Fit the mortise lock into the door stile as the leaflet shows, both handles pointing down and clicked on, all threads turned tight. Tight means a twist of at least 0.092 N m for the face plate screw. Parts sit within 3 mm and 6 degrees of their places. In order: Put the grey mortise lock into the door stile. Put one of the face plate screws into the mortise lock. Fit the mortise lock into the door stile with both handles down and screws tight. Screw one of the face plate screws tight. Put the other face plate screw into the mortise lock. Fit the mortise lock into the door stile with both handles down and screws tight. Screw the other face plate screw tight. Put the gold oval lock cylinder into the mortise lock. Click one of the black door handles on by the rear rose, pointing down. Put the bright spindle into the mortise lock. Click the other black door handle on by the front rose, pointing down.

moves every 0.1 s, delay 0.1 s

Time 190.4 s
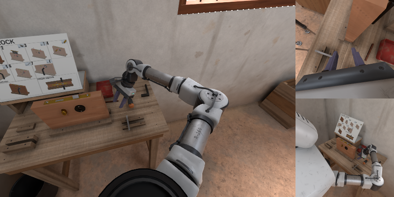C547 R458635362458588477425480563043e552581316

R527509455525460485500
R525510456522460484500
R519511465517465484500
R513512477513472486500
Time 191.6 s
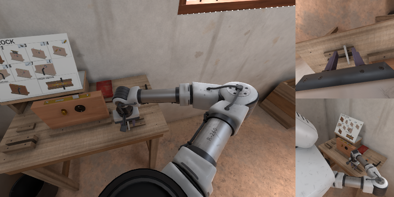C547 R473646337498600508403500475043e560568309

R499514502500500500486
R499518502
R499518501
R500515500
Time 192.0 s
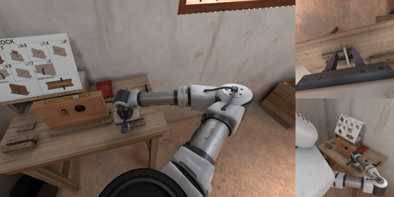C547 R473652338498600508403500475043e559570310

R500512500
R500507500
R500503500
hold
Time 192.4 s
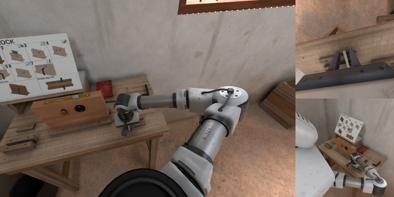C547 R473656338498600508403500475029e558573311

R500500500500500500472
hold
hold
hold
hold
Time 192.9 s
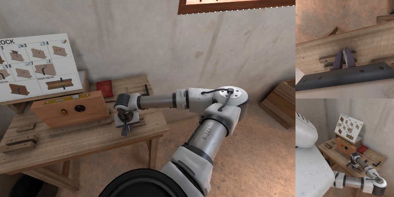C547 R473656338498600508403500475008e558573311

hold
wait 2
R499490500
R497479499
R488470496
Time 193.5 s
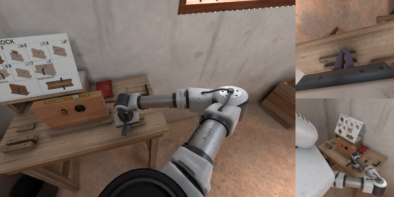C547 R473655338498600508403500475007e558572310

R478467491
R471465487
R468464485
R467464484
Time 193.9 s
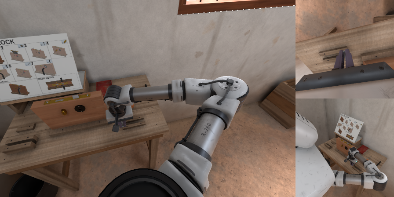C547 R465641335498600508403500475007e554565314

R466465483
R465465484
R465465487
R465466491
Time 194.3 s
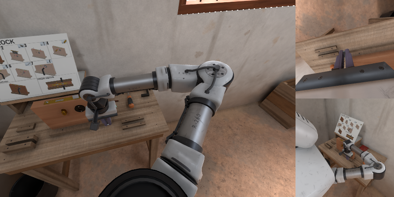C547 R451626328498600508403501475007e542557320

R466467496
R472474500
R480482502
R490491502
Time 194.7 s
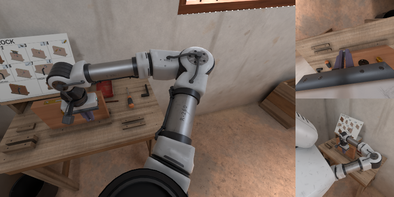C547 R437613325498600508403501475007e529550325

hold
hold
R500500500
R498501500
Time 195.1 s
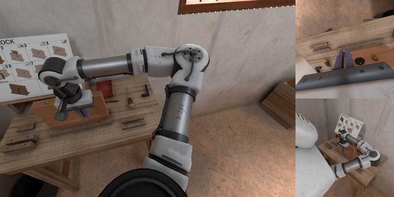C547 R435610326498600508403500475007e526549326

R491510497
R483520494
R477528492
R474530492
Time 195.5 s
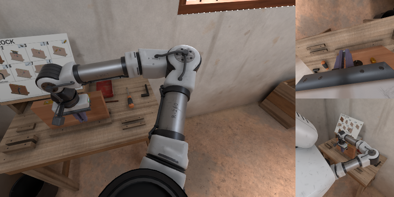C547 R430616324498600508403501475007e522551327

R479524496
R485515504
R491506510
R494501513
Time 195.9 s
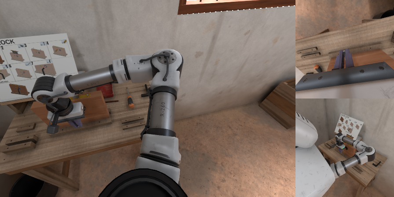C547 R422625324499600508403501475007e512555331

R496499515
R497500515
R497500515
R496500516
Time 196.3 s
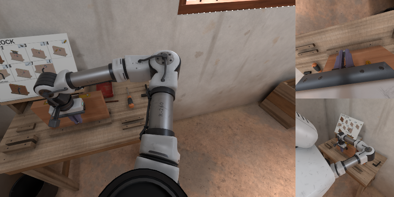C547 R420625330498600508403500475007e511556332

R495500517
R495500517
R496500518
R496500518
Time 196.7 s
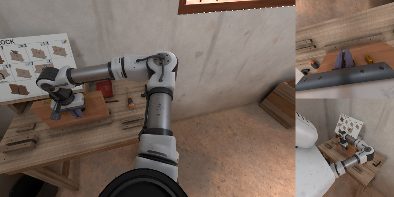C547 R418625337498600508403500475007e509557332

R496500515
R497500512
R498500507
hold
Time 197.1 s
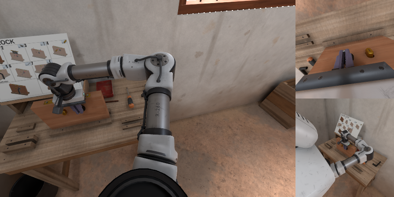C547 R417625343498600508403500475007e508558332

hold
hold
R500500500500500500515
hold
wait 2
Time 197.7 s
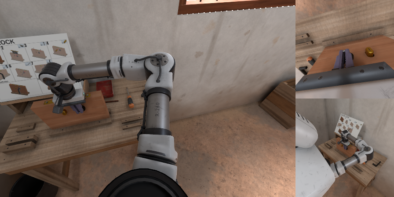C547 R416625343498600508403500475012e508558332

hold
hold
hold
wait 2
R502490495500502501500
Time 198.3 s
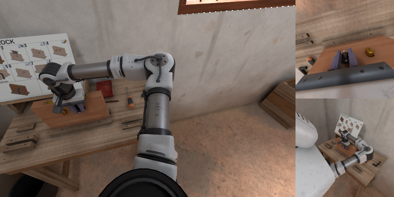C547 R416625343498600508403500475022e508558333

R506480489500508502514
R517477485499523504500
R530481486497538506500
R541488491495548507500
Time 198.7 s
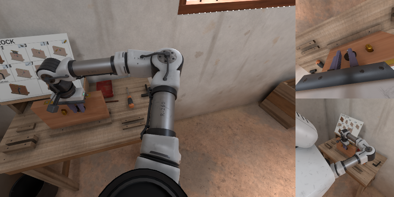C547 R421618339496600508400496497030e512554331

R546494498495552507500
R547500505494554507500
R547503512493554507500
R546506518492554506500
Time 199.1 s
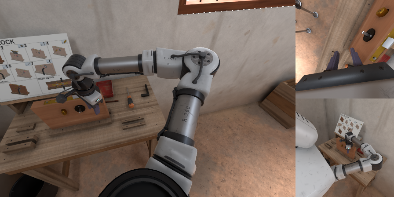C547 R440616339490599506426489567036e533551323

R545508523491554506500
R542508527491553506500
R540509531491553505500
R538510534490553505500
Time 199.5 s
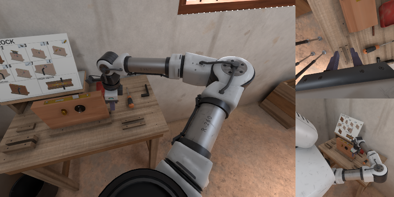C547 R456618347485599503486495599036e549552313

R537511536489553505500
R535511539488553504500
R533512540487553504500
R531512541487552503500
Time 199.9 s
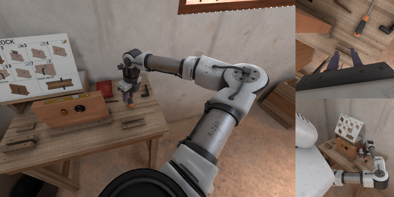C547 R474623365479598499566515573036e556554309

R530512542486552503500
R528512543486552503500
R526513542485552502500
R524514540484552502500
